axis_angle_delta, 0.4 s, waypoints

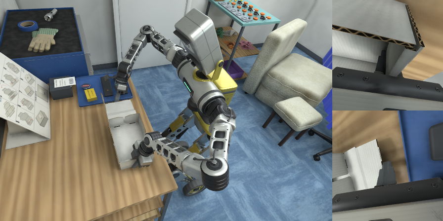R 434 -216 30, 37 40 -84, 1 -90 -43, 0. L 432 195 21, 37 -8 -92, -1 100 -9, 9. Base. Camera 535 646 902, -31 -61 -73, -93 35 10

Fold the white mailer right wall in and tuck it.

right position: 0.0 4.3 5.5; rotation: 1.00 0.03 0.01 5.7; gripper: 2.0
left position: 0.0 -0.2 -0.3; rotation: 0.99 -0.07 -0.09 3.8; gripper: 0.0
base: 0.0 0.0 0.0
